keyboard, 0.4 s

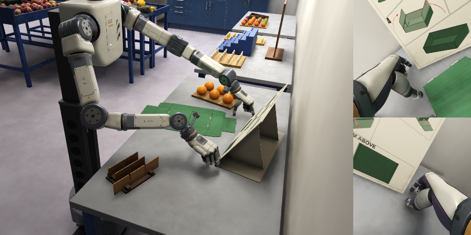R 173 748 936, 28 96 -3, 78 -24 -57, 12, tips 15 28 125, 15 66 126, 7 43 75, -10 40 66, -21 39 60. L 384 746 1340, 5 100 -2, -93 5 36, 58, tips 15 3 124, 15 -96 126, 6 -44 74, -10 -40 66, -22 -39 60. Base. Camera 1624, 2 50 87, 100 -4 0

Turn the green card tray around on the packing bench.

R> d11 w11 L> a8 s11 q1
